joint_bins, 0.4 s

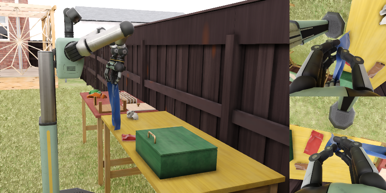R joints 117 24 -107 121 -71 34 81, 364 -75 377, -26 0 -96, -26 96 7, 0, tips 0 -10 144, 23 -2 145, 0 7 149, -23 -2 145. L joints 121 30 -111 126 -69 32 8, 361 108 377, -24 -1 -97, 97 5 -24, 0, tips 0 7 146, 23 -3 146, 0 -10 149, -23 1 146. Torso joints 907. Base. Camera -101 -2019 634, 33 93 -18, 94 -34 1

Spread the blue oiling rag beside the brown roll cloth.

136 132 123 143 144 145 145 0 128 128 128 128 128 128 128 128 128 128 128 128 125 128 135 136 129 147 137 0 128 128 128 128 128 128 128 128 128 128 128 128 128 128 128 128
